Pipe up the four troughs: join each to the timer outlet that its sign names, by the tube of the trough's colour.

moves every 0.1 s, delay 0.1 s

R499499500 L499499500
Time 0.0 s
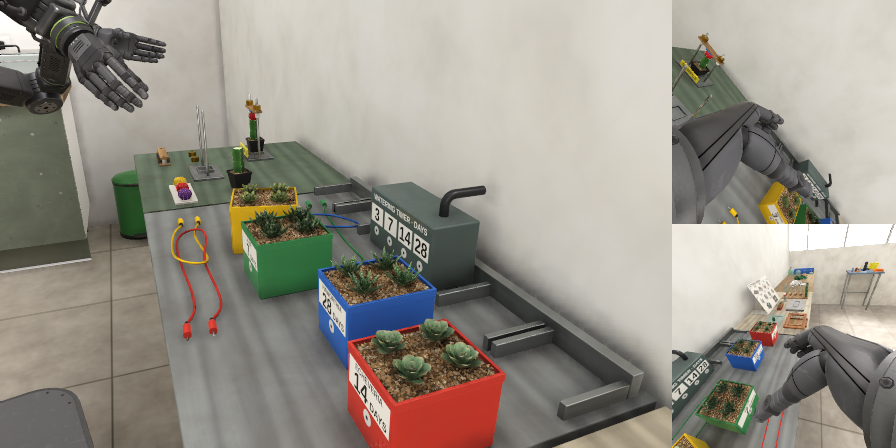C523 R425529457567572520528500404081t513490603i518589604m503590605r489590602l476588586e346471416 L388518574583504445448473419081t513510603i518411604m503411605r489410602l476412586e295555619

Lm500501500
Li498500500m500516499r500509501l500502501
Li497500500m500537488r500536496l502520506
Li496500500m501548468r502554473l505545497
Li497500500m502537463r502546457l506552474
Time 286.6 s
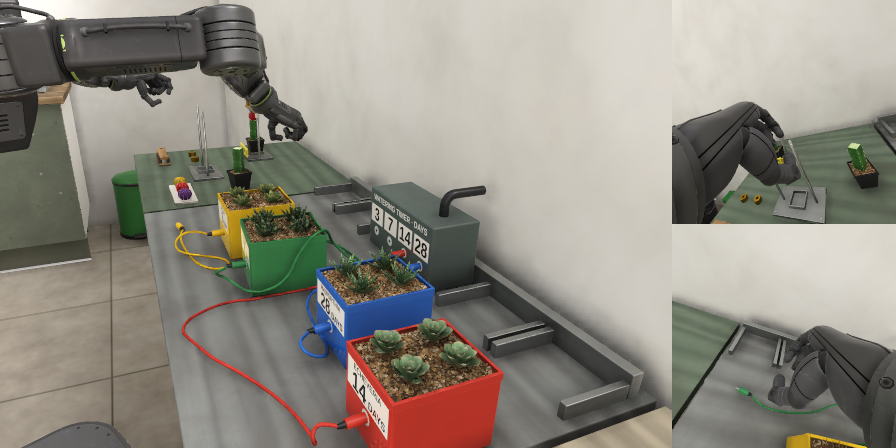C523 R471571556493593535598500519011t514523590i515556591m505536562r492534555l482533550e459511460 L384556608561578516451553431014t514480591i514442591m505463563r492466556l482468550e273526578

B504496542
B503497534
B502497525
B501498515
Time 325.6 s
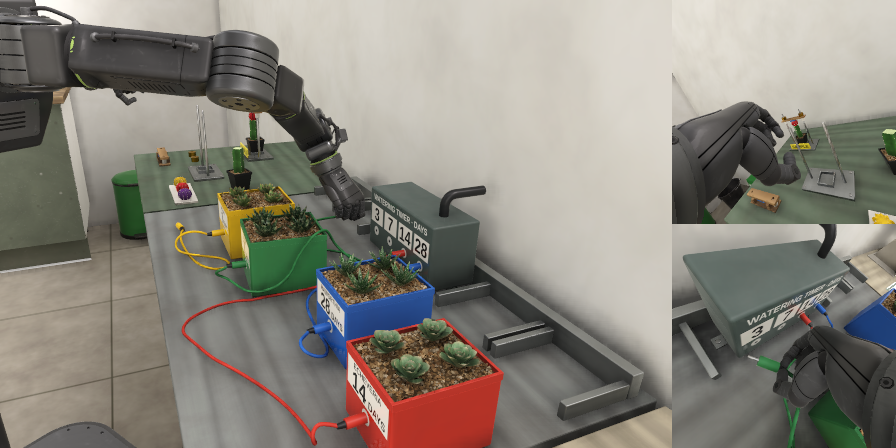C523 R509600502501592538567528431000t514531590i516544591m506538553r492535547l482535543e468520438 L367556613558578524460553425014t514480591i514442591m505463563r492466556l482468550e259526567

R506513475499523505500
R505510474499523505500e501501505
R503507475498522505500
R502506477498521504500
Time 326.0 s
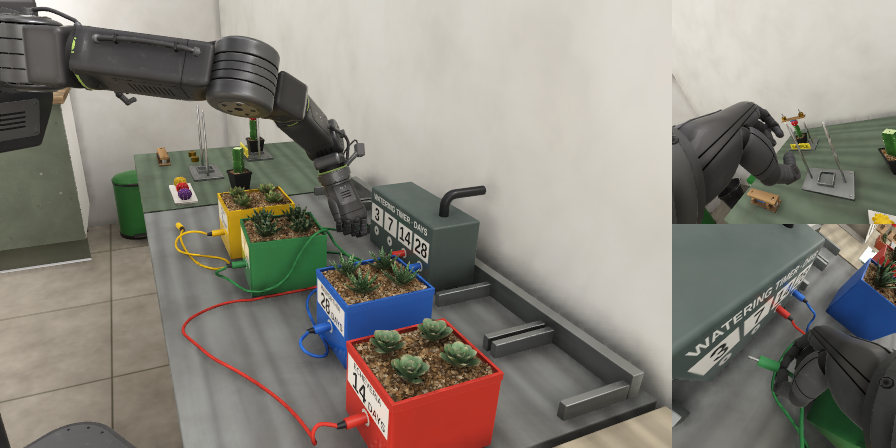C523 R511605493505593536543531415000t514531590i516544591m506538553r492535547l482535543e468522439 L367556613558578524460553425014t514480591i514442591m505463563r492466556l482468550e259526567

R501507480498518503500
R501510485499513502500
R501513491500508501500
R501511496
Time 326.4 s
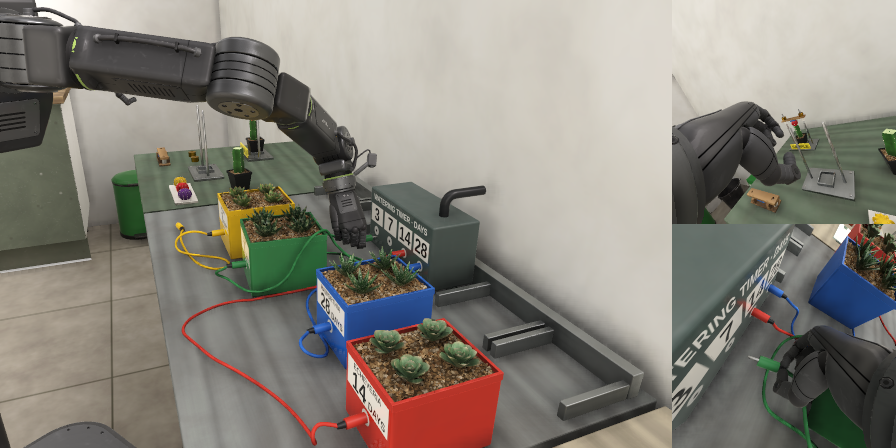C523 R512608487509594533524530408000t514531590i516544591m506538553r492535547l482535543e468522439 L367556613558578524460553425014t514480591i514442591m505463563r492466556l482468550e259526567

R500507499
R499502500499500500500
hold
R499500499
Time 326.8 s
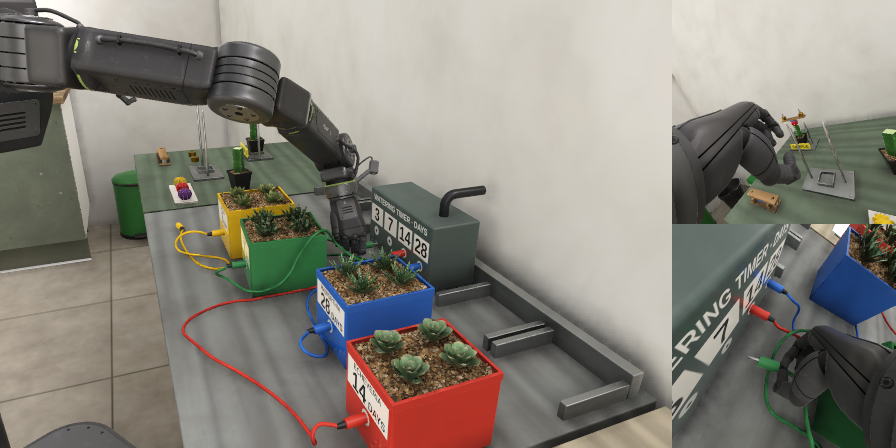C523 R513611487509594533522530407000t514531590i516544591m506538553r492535547l482535543e468524440 L367556613558578524460553425014t514480591i514442591m505463563r492466556l482468550e259526567

hold
hold
hold
hold
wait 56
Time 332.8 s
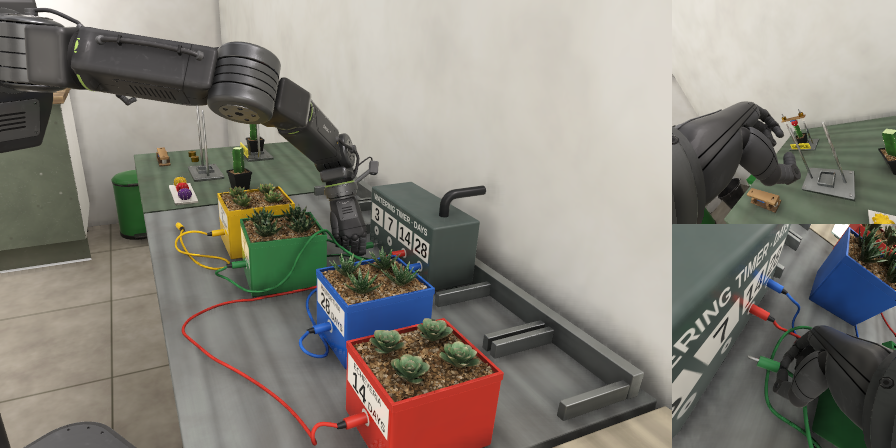C523 R513611486509594532522530407000t514531590i516544591m506538553r492535547l482535543e468524441 L367556613558578524460553425014t514480591i514442591m505463563r492466556l482468550e259526567

hold
hold
hold
hold
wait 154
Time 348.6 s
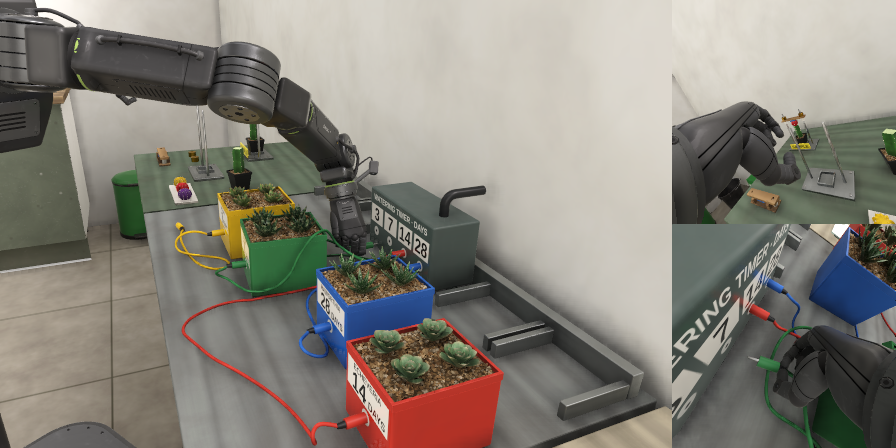C523 R513611486509594532522530407000t513531590i516544591m506538553r492535547l482535543e468524441 L367556613558578524460553425014t514480591i514442591m505463563r492466556l482468550e259526567

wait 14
R502499501501501499500
R504499502501502498500
R507499503501504497500
R508499504500504497500
R507499503500504497500
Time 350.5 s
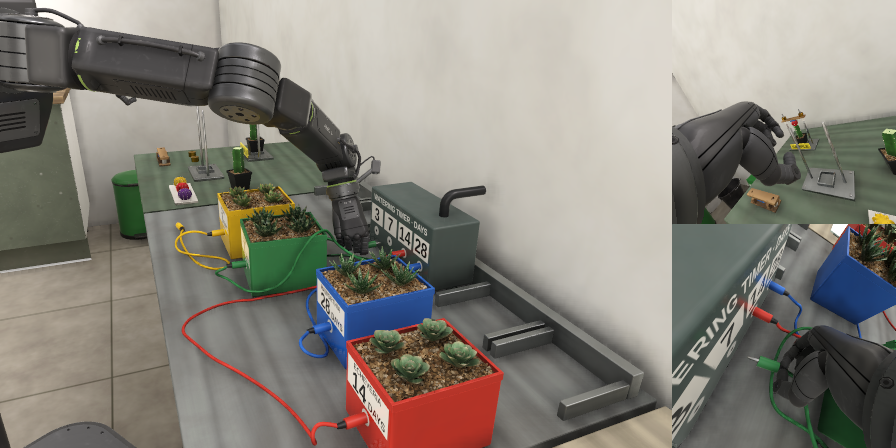C523 R515611487512594533520530407000t513531590i516544591m506538553r492535547l482535543e468524442 L367556613558578524460553425014t514480591i514442591m505463563r492466556l482468550e259526567

R505499503
R505499501500502498500
R505498502
R505499502
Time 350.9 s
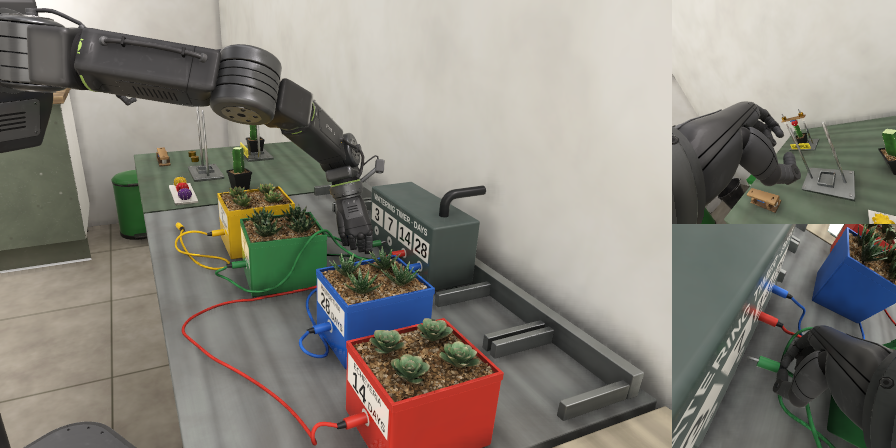C523 R517611488516593532517529406000t513531590i516544591m506538553r492535547l482535543e468525444 L367556613558578524460553425014t514480591i514442591m505463563r492466556l482468550e259526567

R505499502
R504499502
R504499501
R503499501
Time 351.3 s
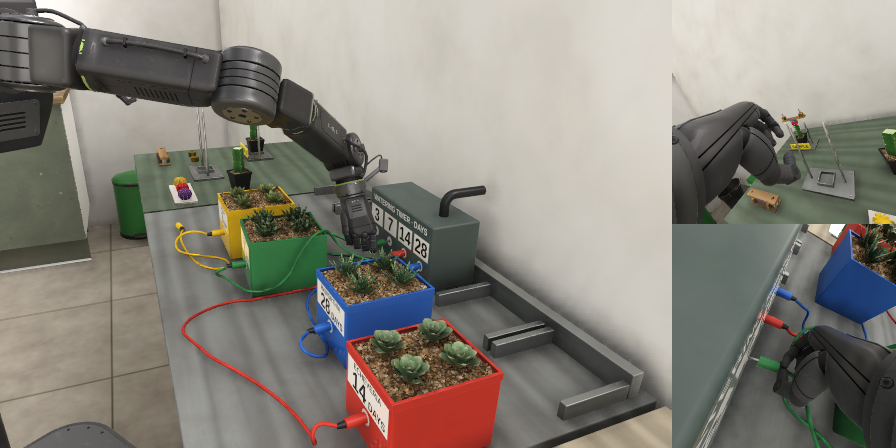C523 R519611489516593532517529406000t513531590i516544591m506538553r492535547l482535543e468526446 L367556613558578524460553425014t514480591i514442591m505463563r492466556l482468550e259526567

R503499500
R502499501
R502499501500499500500
R501499501501495499500
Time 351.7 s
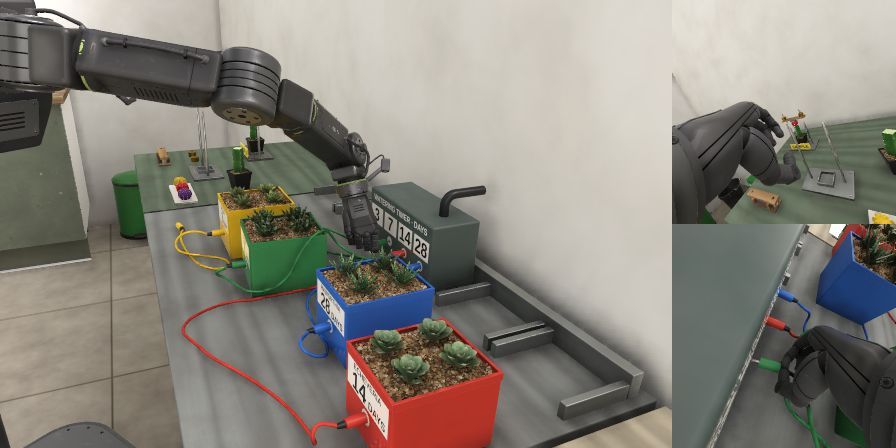C523 R520611489516593532517529406000t512532590i516544591m506538553r492535547l482535543e468526447 L367556612558578524460553425014t514480591i514442591m505463563r492466556l482468550e259526567

R501499501501490497500
R501500501502487496500
R501499500502488496500
R500499501
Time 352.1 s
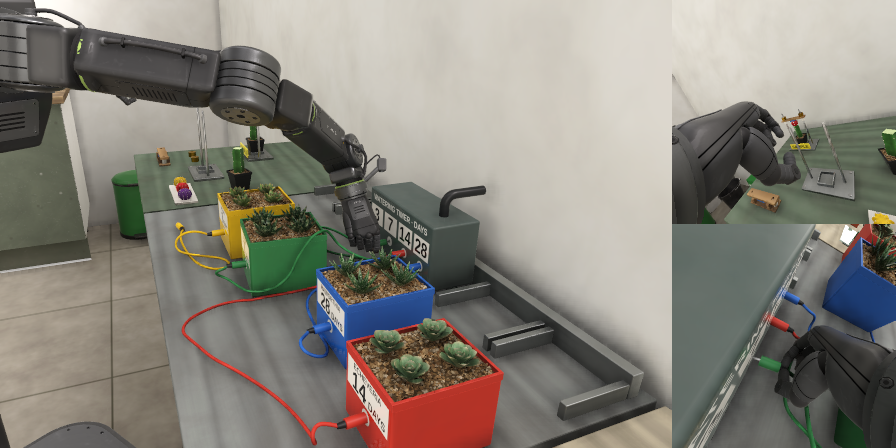C523 R520611489515592535528530409000t512532590i516545591m506538553r492535547l482535543e468526445 L367556612558578524460553425014t514480591i514442591m505463563r492466556l482468550e259527567

R500499502500498500500
R500499503
hold
R501498502
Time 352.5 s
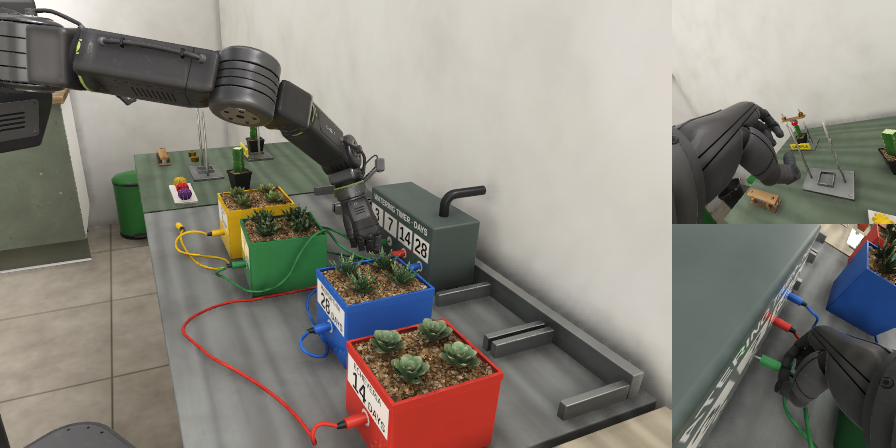C523 R520611489515592535531530410000t512532590i516545591m506538553r492535547l482535543e468525443 L367556613558578524460553425014t514480591i514442591m505463563r492466556l482468550e259527567

hold
hold
hold
hold
R504499504500502500500
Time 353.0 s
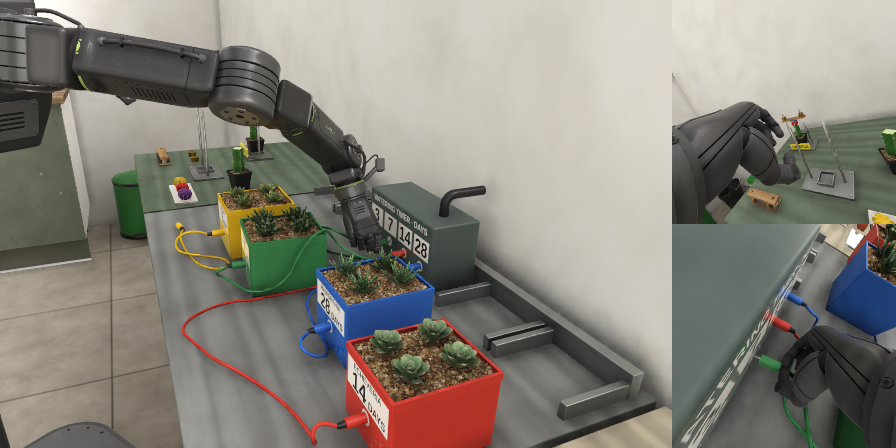C523 R520611489515592535530530410000t512532590i516545591m506538553r492535547l482535543e468526444 L367556612558578524460553425014t514480591i514442591m505463563r492466556l482468550e259527567

R506498506500504501500
R507498508500505501500
R507498508500505501500
R508498507500504501500
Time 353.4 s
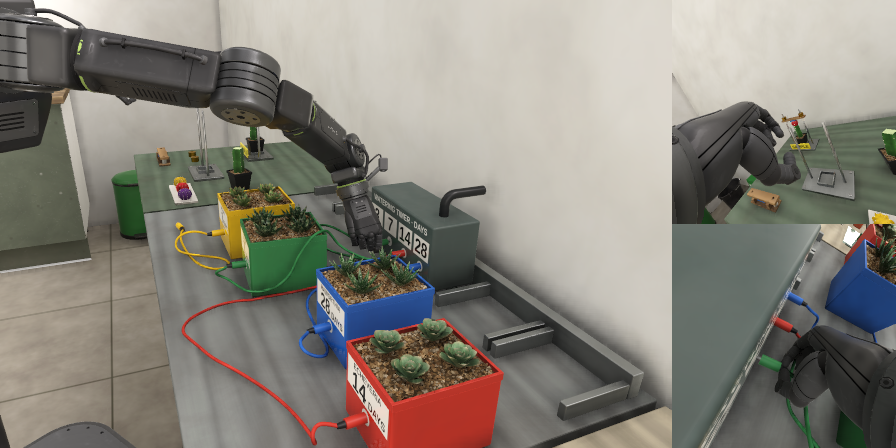C523 R521611490515593534526530408000t512533590i516545591m506538553r492535547l482535543e468526446 L367556612558578524460553425014t514480591i514442591m505463563r492466556l482468550e259527567

R510498508500504501500
R511498507500503501500
R510500506500503501500
hold
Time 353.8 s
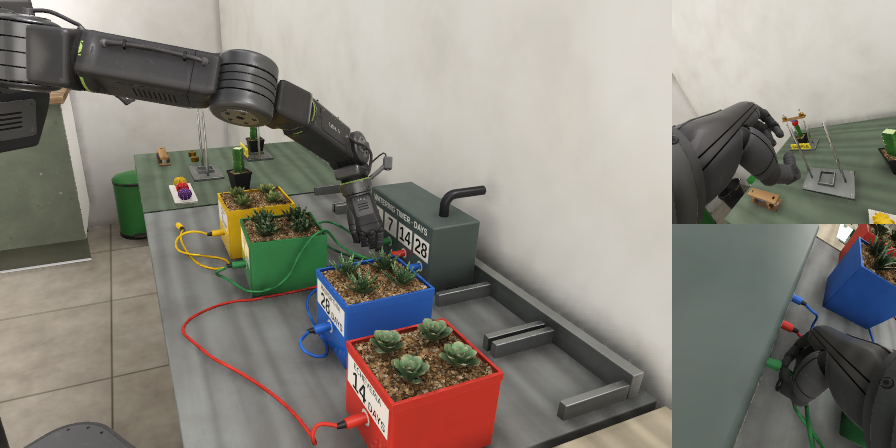C523 R522611491515593533521529407000t512534589i516547591m506538553r492535547l482535543e467528450 L366556612558578524460553425014t514480591i514442591m505463563r492466556l482468550e259527567

R508499505501500499500
R506499503501497496500e501494499
R503500500502493493500
R500500498504491488500
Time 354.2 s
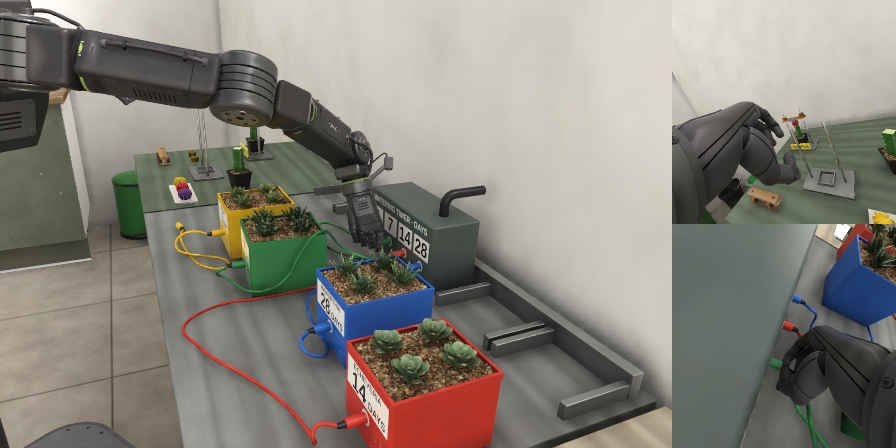C523 R522611492517593533520530407000t512535589i515548591m506538553r492535547l482535543e467527450 L366556612559577524460553425014t514480591i514442591m505463563r492466556l482468550e259527567

R498501497505491486500
R497501497505494489500
hold
hold
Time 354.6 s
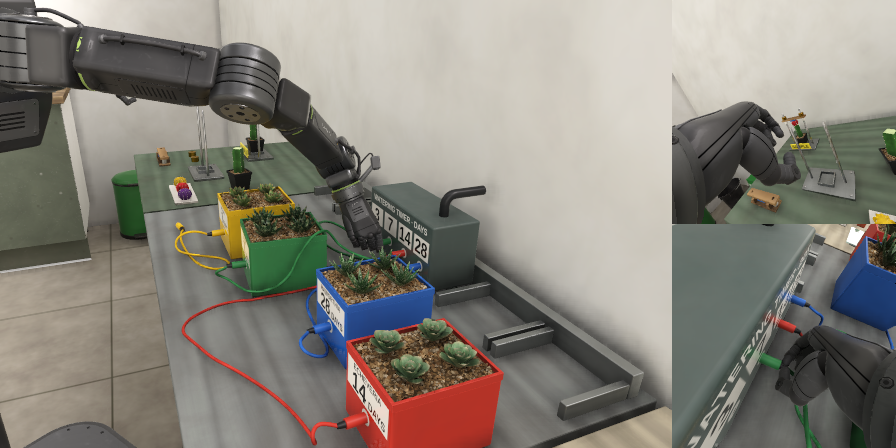C523 R522611491526588539533530410000t513535590i515547591m506538553r492535547l482535543e468525443 L367556613558578524460553425014t514480591i514442591m505463563r492466556l482468550e259527567

R498499499
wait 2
Rt506521483i506475479
R499499499t504510492i503486491m500499504r500499502l501499503
Rt502494499i500502498m499498508r500499506l501497504
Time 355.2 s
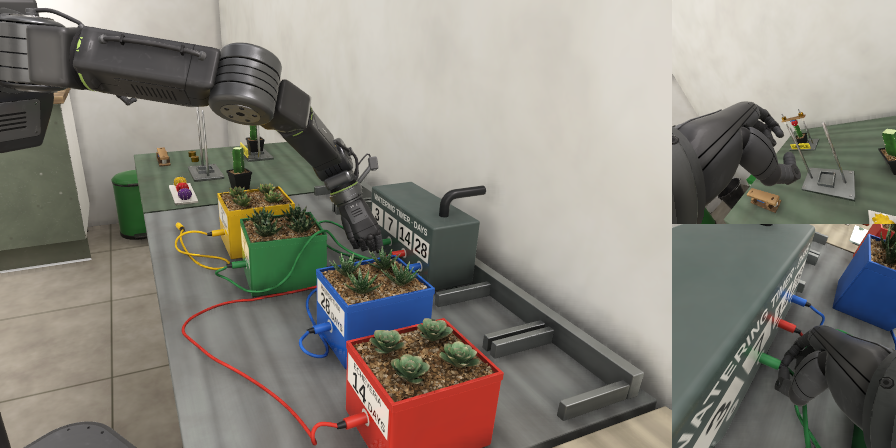C523 R522611491527587540534531411000t513534590i516547591m506538553r492535547l482535543e468524442 L367556613558578524460553425014t514480591i514442591m505463563r492466556l482468550e259526567

Rt501489501i499509500m499499507r500499505l500499504
Rt501489501i499511500m500500506
R499497499i499509501m500500502r500500502l500500501
R498493497t500497501i499503501m500500502l500500501
